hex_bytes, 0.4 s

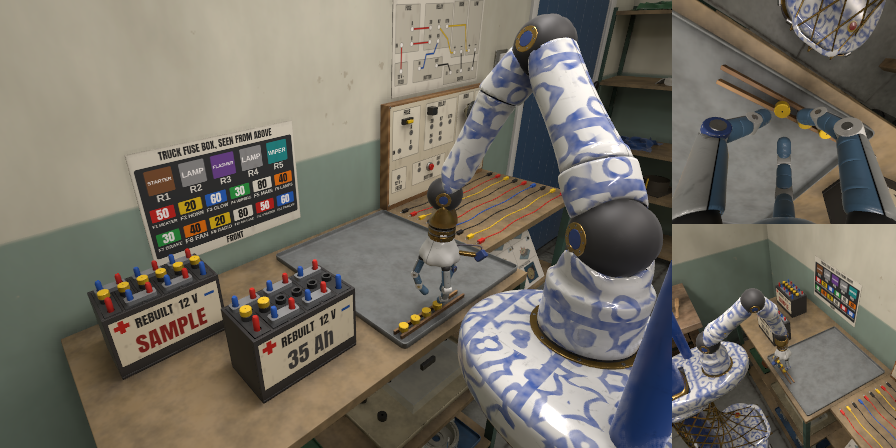R 216 603 829, -1 100 0, -77 -1 -64, 35, tips 0 -25 146, 22 13 146, -22 13 146. Base. Camera 666, -2 45 90, 100 4 0

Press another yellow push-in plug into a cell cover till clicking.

80C7DF81F800800800C0B800800800800800800800800800800800800
